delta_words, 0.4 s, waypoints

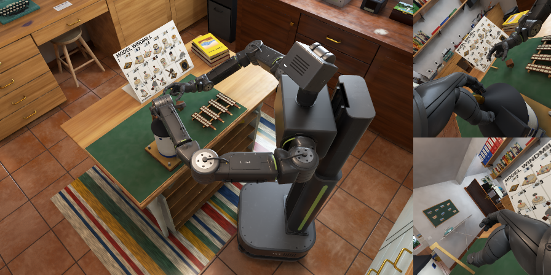R -213 1050 1059, -52 9 -85, -85 -17 50, 58, tips 13 4 105, 20 74 105, 5 74 105, -8 34 55, -18 33 50. L -220 974 852, 0 100 0, 45 1 -89, 41, tips 12 -12 105, 20 -65 105, 5 -67 105, -8 -35 53, -18 -33 47. Base. Camera 1226, -3 80 60, 100 3 0

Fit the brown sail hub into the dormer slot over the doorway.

R right 24 down 34 away 36 tipaway 17 ccw 8 tipright 7 open 1t499499500i500500500m500501500r500500500l500501499 L down 7 near 1 tipaway 0 close 15t501491500i500504500m500506499r500500500l500500500 B500500500
